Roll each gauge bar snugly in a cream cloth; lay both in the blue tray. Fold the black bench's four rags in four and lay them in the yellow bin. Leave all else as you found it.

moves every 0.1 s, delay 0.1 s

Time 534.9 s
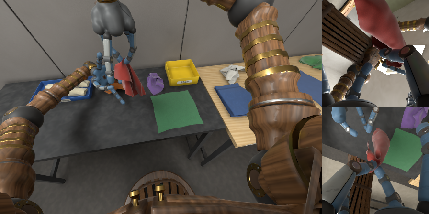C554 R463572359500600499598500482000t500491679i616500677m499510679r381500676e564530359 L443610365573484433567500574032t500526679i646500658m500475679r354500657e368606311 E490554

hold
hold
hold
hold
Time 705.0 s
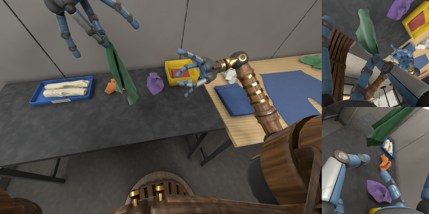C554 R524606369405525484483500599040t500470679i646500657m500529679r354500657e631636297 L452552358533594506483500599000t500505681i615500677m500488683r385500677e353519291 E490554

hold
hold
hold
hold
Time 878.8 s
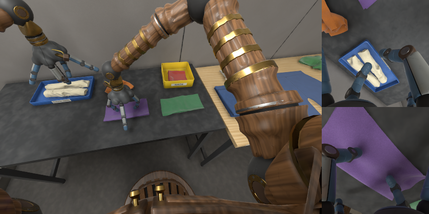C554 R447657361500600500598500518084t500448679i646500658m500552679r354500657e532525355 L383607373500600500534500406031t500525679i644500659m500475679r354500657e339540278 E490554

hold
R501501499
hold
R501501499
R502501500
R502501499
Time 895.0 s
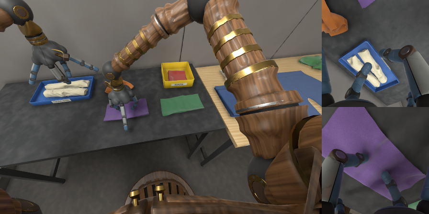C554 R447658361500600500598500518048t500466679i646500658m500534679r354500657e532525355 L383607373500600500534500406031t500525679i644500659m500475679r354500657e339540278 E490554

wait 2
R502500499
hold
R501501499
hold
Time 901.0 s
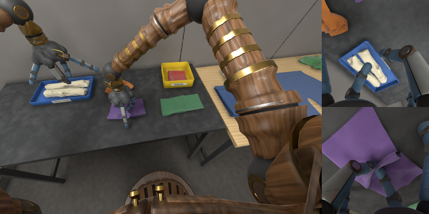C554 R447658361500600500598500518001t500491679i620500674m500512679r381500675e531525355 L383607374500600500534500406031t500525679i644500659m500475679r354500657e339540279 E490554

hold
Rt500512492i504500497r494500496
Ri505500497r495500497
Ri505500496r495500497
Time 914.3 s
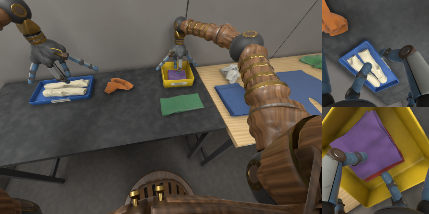C554 R531647443502599485485515598053t500463679i646500657m501535679r354500657e581563362 L382606373500600500534500406031t500525679i644500659m500475679r354500657e338540278 E490554

R500499499502500500500
R501498500502500500500
R501498500503500501500m500501500
hold
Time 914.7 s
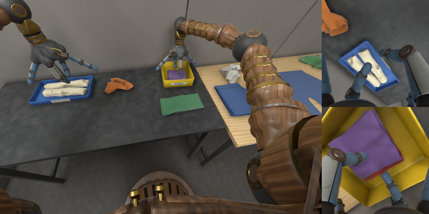C554 R531647443502599488484512598054t500463679i646500657m500537679r354500657e583562362 L382606373500600500534500406031t500525679i644500659m500475679r354500657e338540278 E490554

R501499499502500500500
R500499499502500500500
R501499499502500500500m500499500
Rm500499500
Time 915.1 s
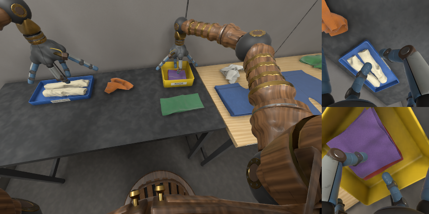C554 R531647443501600492485508598055t500463679i646500657m500537679r354500657e585561361 L382606373500600500534500406031t500525679i644500659m500475679r354500657e338540278 E490554

R501499499501500501500
hold
R501499498500500500500
R501498498
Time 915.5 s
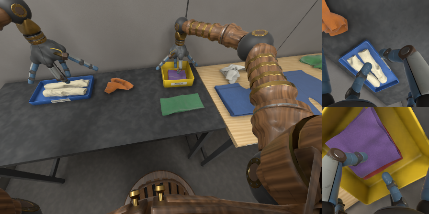C554 R531647444501600493484507599054t500463679i646500657m500537679r354500657e587561361 L382606373500600500534500406031t500525679i644500659m500475679r354500657e338540278 E490554

R501494500501500500500
R501490500
R501485500502500500500
R500480500502500500500e498489499
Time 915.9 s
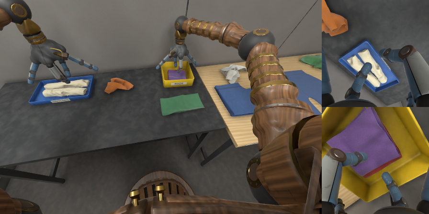C554 R531645444501600494484506599054t500463679i646500657m500537679r354500657e587560360 L382606373500600500534500406031t500525679i644500659m500475679r354500657e338540278 E490554

R501477498502501501500
R501476495502501501500
R502476493502502500500
R502476491502502500500
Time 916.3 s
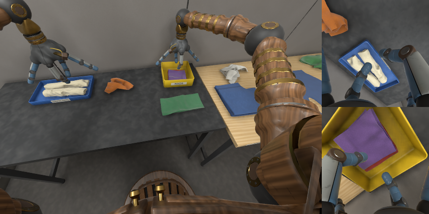C554 R531636443500600498485502599054t500463679i646500657m500537679r354500657e590554359 L382606373500600500534500406031t500525679i644500659m500475679r354500657e338539278 E490554

R502478488e507485495
R504479486501501500500e508485495
R505480484
R506481483
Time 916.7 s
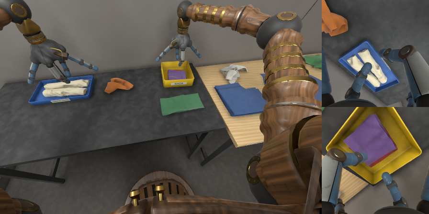C554 R531626439501600501488499599054t500463679i646500657m500537679r354500657e596546356 L382606373500600500534500406031t500525679i644500659m500475679r354500657e338539278 E490554

R506483483
R506482483
R505482482
R505483482e508488493
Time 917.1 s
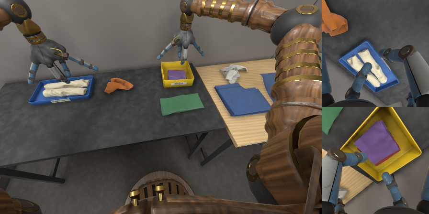C554 R533618432501600501488499599054t500463679i646500657m500537679r354500657e603541352 L382606373500600500534500406031t500525679i644500659m500475679r354500657e338540278 E490554

R505483483
R506483483
R505485485
R504488488
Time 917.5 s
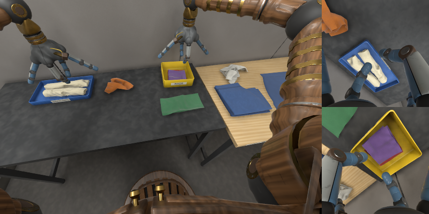C554 R535611424500600501488499599054t500463679i646500657m500537679r354500657e608535348 L382606373500600500534500406031t500525679i644500659m500475679r354500657e338540278 E490554

R503491491
R502493493
hold
hold
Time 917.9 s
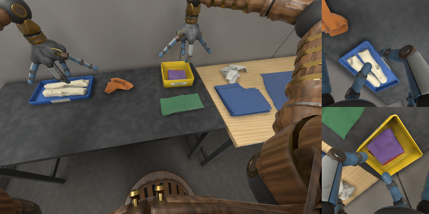C554 R536606420500600501488499599054t500463679i646500657m500537679r354500657e611533346 L382606373500600500534500406031t500525679i644500659m500475679r354500657e338540278 E490554

R501499499
hold
L501499499500501500500t500497500i502500498m500502500
L503501500502503500500t500498499m500503499
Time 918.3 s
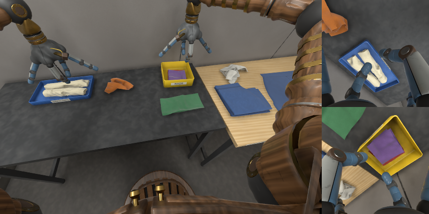C554 R537606420500600500488500599054t500463679i646500657m500537679r354500657e611533346 L382606373500600500533500406030t500524679i644500660m500475679r354500657e338540278 E490554

L505503503504504499500t500494497i499500500m500509496r504500504
L508505505506506499500t500499500i503500498m500501500r500500501
L509507506508509500500t500496499i502500498m500505498r502500502
L511509507509510500500t500493496i499500500m500511494r504500503
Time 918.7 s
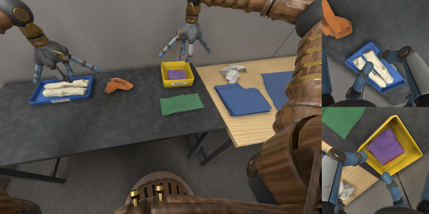C554 R537606420500600500488500599054t500463679i646500657m500537679r354500657e611533346 L385608376501600507526506404022t500521678i642500662m500480677r355500659e337542277 E490554

L511509508510511499500t500502501i504500496m500498501r499500499
L511510508510511499500t500499500i504500497m500502500r499500499
L512510508510511499500t500495498i502500498m500507497r500500499
L512510508510511499500t500502501i506500495m500497502r496500496
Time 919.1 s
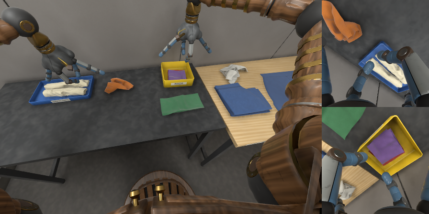C554 R537606420500600500488500599054t500463679i646500657m500537679r354500657e611533346 L390613380504598520509520402015t500518677i642500662m500484676r359500662e335548275 E490554

L511509508510511499500t500499500i502500498m500502499r497500497
L511510507510511498500t500505504i504500496m500491505r497500497
L512510507510511498500t500503502r497500497
L511510508510511499500
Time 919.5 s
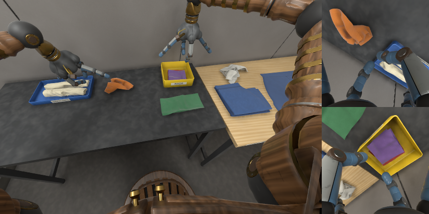C554 R537606420500600500488500599054t500463679i646500657m500537679r354500657e611533346 L395617385511594533493534406017t500519678i644500659m500483677r362500665e333556272 E490554

L511510509510511499500m500498501r494500495
L511510509510511499500
L512509508510511499500
L512510508511511499500r495500496
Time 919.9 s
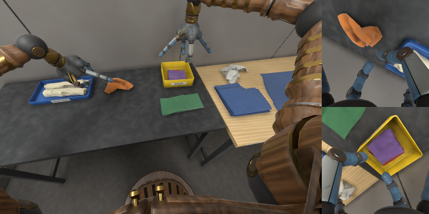C554 R537606420500600500488500599054t500463679i646500657m500537679r354500657e611533346 L400622389519588544478547415022t500521679i646500657m500479679r361500664e332565270 E490554

L511510508511511499500r495500496
L510510508510511499500r495500496
L510511508509510499500r496500496
L510514508507507499500
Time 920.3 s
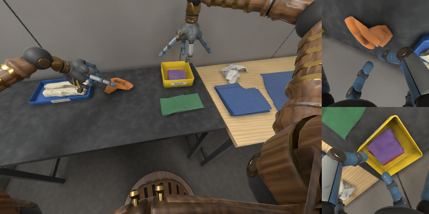C554 R537606420500600500488500599054t500463679i646500657m500537679r354500657e611533346 L406627394530579553464561430022t500521679i646500657m500479679r356500659e331578267 E490554

L510517508505505499500r497500497e503511505
L510519508e504505510
L508520508
L508521507r496500496
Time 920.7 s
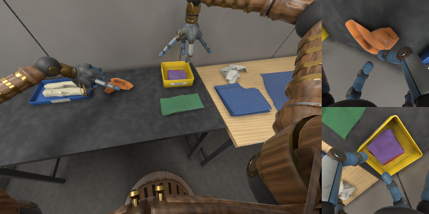C554 R537606420500600500488500599054t500463679i646500657m500537679r354500657e611533346 L410636398533577555461564434022t500521679i646500657m500479679r357500660e333582270 E490554

L507521506
L504519503
L502516501
L501511500
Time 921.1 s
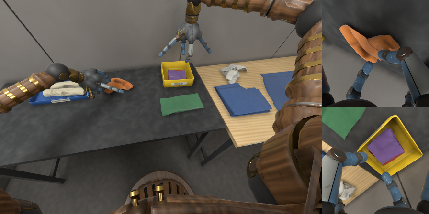C554 R537606420500600500488500599054t500463679i646500657m500537679r354500657e611533346 L411644400533577555461564434022t500521679i646500657m500479679r357500660e334586272 E490554

L501507500
L501503499
hold
hold
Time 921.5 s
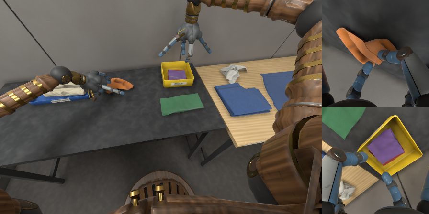C554 R537606420500600500488500599054t500463679i646500657m500537679r354500657e611533346 L412647401533577555461564434022t500521679i646500657m500479679r357500660e335588272 E490554

hold
hold
L500499499
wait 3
L500500500
L499501501
L499502502
L499502502e501495506
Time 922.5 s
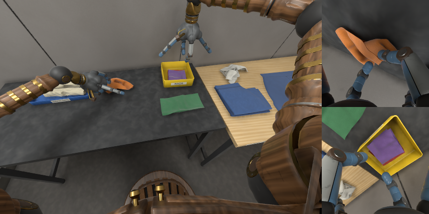C554 R537606420500600500488500599054t500463679i646500657m500537679r354500657e611533346 L411647401533577555461564434022t500521679i646500657m500479679r357500660e335588272 E490554

L499502503e500490506
L498502504e501489508
L499502504e501491507
L499501504e502493508
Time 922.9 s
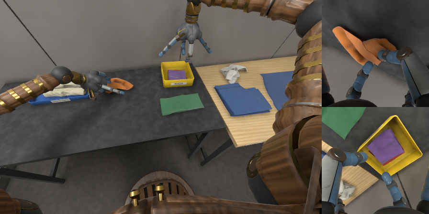C554 R537606420500600500488500599054t500463679i646500657m500537679r354500657e611533346 L410649403533577555461564434022t500521679i646500657m500479679r357500660e335585274 E490554

L500501504e502494508
L501501505e503494510
L502500505e503496509
L502500505e503498508
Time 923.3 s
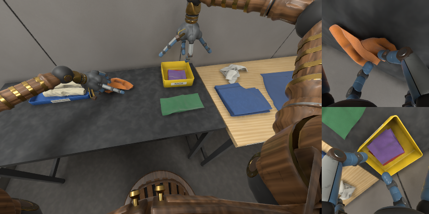C554 R537606420500600500488500599054t500463679i646500657m500537679r354500657e611533346 L410650406533577555461564434022t500521679i646500657m500479679r357500660e336581277 E490554

L503499504
L504498504
L504498503
L504499502
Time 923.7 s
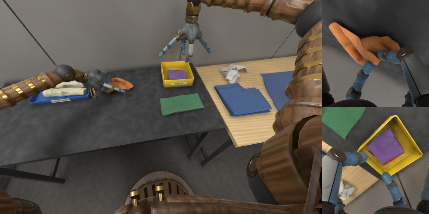C554 R537606420500600500488500599054t500463679i646500657m500537679r354500657e611533346 L411650408533577555461564434022t500521679i646500657m500479679r357500660e337580279 E490554

L503499501
hold
L501498500
hold
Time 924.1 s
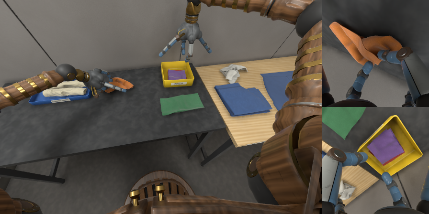C554 R537606420500600500488500599054t500463679i646500657m500537679r354500657e611533346 L412650409533577555461564434022t500521679i646500657m500479679r357500660e337580280 E490554

hold
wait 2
L500500500
L500500502
L501500502
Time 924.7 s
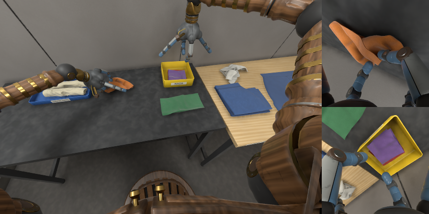C554 R537606420500600500488500599054t500463679i646500657m500537679r354500657e611533346 L412650409533577555461564434022t500521679i646500657m500479679r357500660e337580280 E490554

L501499502
L501499501
hold
hold
Lt500498500m500503500r497500497
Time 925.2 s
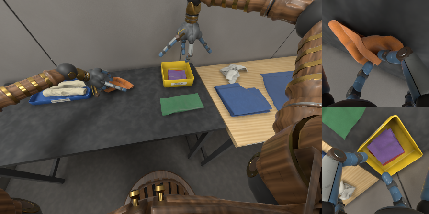C554 R537606420500600500488500599054t500463679i646500657m500537679r354500657e611533346 L412650410533577555461564434021t500521679i646500657m500480679r357500660e338580281 E490554

Lt500495500m500505500
Lm500505500
Lt500495500m500505500
Lt500495500m500505500
Lt500495500m500506500
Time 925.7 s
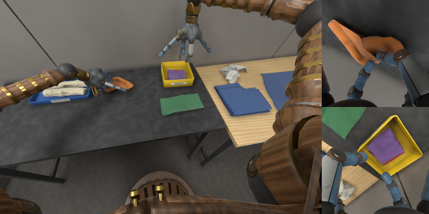C554 R537606420500600500488500599054t500463679i646500657m500537679r354500657e611533346 L412650410533577555461564434011t500515679i646500657m500485679r358500661e338580281 E490554

Lt500495500m500506500
Lt500495500m500506499
Lt500495500m500507501
Lt500494500m500508501
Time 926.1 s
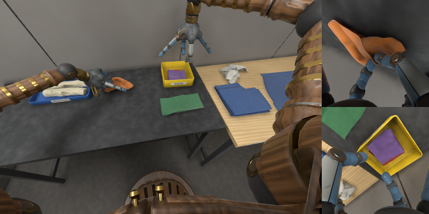C554 R537606420500600500488500599054t500463679i646500657m500537679r354500657e611533346 L412650410533577555461564434000t500510680i646500657m500490681r358500661e338580281 E490554

Lt500492500m500509499
Lt500492498m500509496
Lt500490493i497500503m500517492r498500499
Lt500487491i494500505m500524488r503500502
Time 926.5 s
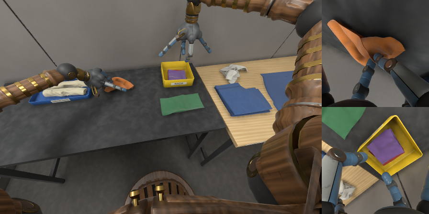C554 R537606420500600500488500599054t500463679i646500657m500537679r354500657e611533346 L412650410533577555461564434000t500508682i646500657m500490684r358500661e338580281 E490554

Lt500485490i492500506m500525486r507500506
L500500499i492500506r508500506
Li492500506r508500506
Lt500485491i492500505r508500506
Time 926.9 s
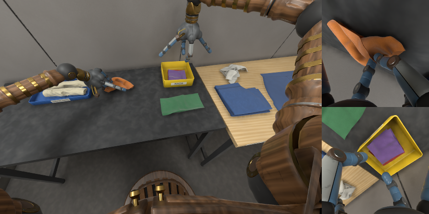C554 R537606420500600500488500599054t500463679i646500657m500537679r354500657e611533346 L412650410533577555461564434000t500508681i637500664m500492683r365500666e338580281 E490554

Li492500505m500524487r508500505
Li492500505
L500500499i493500504r503500502
Li493500504r505500502
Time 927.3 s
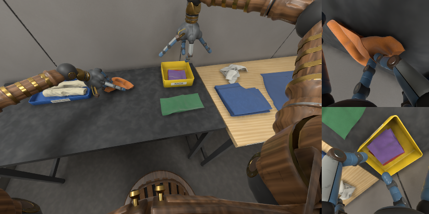C554 R537606420500600500488500599054t500463679i646500657m500537679r354500657e611533346 L412650410533577555461564434000t500509681i627500671m501492683r374500672e338580281 E490554

Li493500504
Li494500503r503500502
Li494500503r505500502
hold
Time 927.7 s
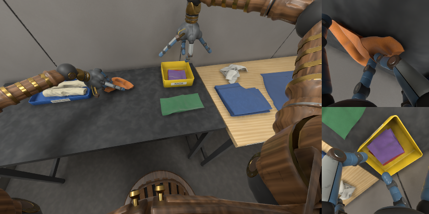C554 R537606420500600500488500599054t500463679i646500657m500537679r354500657e611533346 L412651410533577555461564434000t500509681i619500675m501492683r377500674e338581281 E490554

Li497500502r502500501
Rt500503500m500497500 Lr503500501e502497503
Rt500508500m500491500 L501496499
R501498498t500512500m500488500 L501493499499500501500
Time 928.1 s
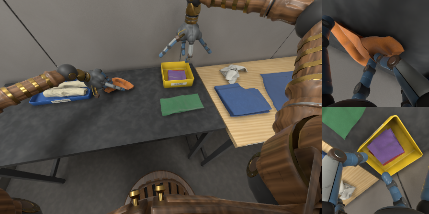C554 R537608420501600500488500599051t500465679i646500657m500535679r354500657e611534346 L412652410533577555461564434000t500509681i616500677m501492683r383500676e338581281 E490554

R501498498500499500500t500506500m500495500 L501492499
R500496498t500504498i498500502m500493497r501500501 L501490499498500501500
R500497498500499500500t500502500i499500500m500497500r501500500 L501489498498501502500
R501497498500499499500t500502499m500496498 L502488498498501502500
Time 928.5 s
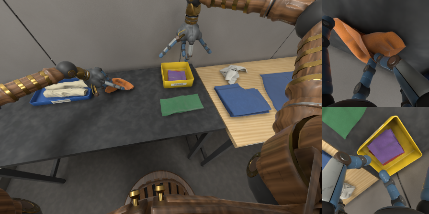C554 R537607420501600500487500599031t500474678i645500659m500525678r355500658e611533346 L412648410531579553460562432000t500509681i616500677m501492683r385500677e338576283 E490554

R501497497500499499500t500506497i496500503m500492496r502500502 L502487497498500502500
R501496496t500501501i502500499m500499501r496500497 L502485497498500502500
R502496496500499500500t500500501i501500500m500499500 L503483497498500501500
R502497496t500503499i496500504m500494498r500500499 L503481497497500501500
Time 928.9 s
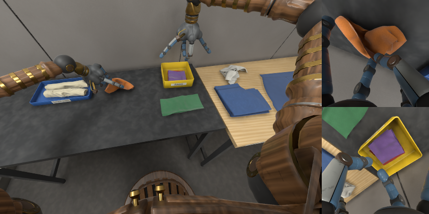C554 R537606419502600500486500599024t500477678i645500658m500521677r357500661e611533345 L413643409530581551458559431000t500509681i616500677m501492683r385500677e338572284 E490554

R501498495500499501500t500501500i500500499m500501501r497500497 L503479497496500502500
R501498495500499502500t500502500i501500499m500499500r497500498 L504479497496499502500
R502498494500499503500t500504498i499500501m500494497r499500499 L506475496496499501500
R503498493499499505500t500499501i505500496m500503502r496500496 L507472494495498500500
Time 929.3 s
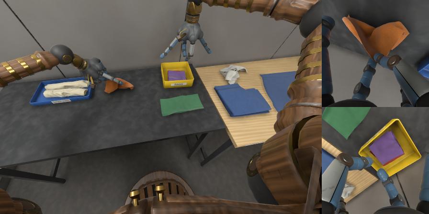C554 R537605417499600500484500599018t500480677i642500661m500518676r357500660e614533344 L414632408527584546458554427000t500509681i616500677m501493683r385500677e339562287 E490554

R502499491499499507500 L508469493494497500500
R501499490499500508500i504500496 L510465492493496500500
R501499489498500510500 L513462491493495500500
R501499487498500511500i503500497e517514492 L514460490493495499500
